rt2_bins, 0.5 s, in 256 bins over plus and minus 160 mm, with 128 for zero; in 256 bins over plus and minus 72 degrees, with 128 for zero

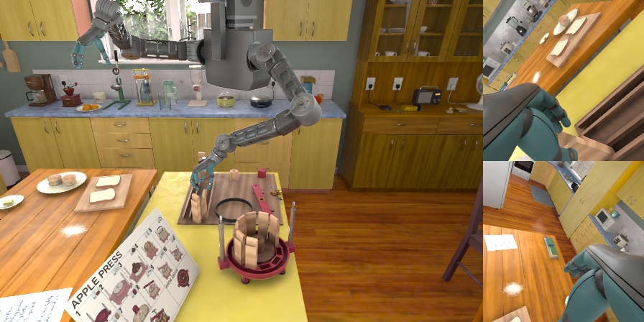R 602 -198 1525, 0 0 -100, 100 0 0, 96, tips 15 -12 123, 21 106 124, 4 106 125, -13 107 122. L 398 177 1023, 16 14 -98, -66 75 0, 31, tips 15 -24 125, 23 -70 126, 6 -70 126, -10 -40 66. Base. Camera 1124 1054 1692, -67 -60 -44, -67 74 0

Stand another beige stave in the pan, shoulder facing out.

0 128 128 128 128 128 128 0 128 128 128 128 128 128 128 128 128 128 128 128 130 130 118 128 128 127 171 128 128 128 128 128 128 128 128 128 128 128 128 128 128 128
